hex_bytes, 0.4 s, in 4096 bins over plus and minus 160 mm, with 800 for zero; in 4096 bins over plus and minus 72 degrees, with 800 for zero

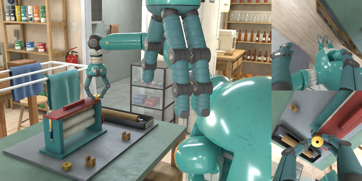R -167 364 1215, 0 100 0, -96 0 -28, 23, tips 0 -20 145, 12 19 146, -12 20 146. L 40 90 349, 0 100 0, -27 0 96, 126, tips 0 75 145, 12 -74 147, -12 -74 147. Base. Camera 1416, 0 27 96, 100 -1 0

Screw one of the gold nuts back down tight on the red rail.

7F58017FF7FF8027FBDEB8006588DA80095488C80094A88B800800800800800800000800800800800800800800800800800800800
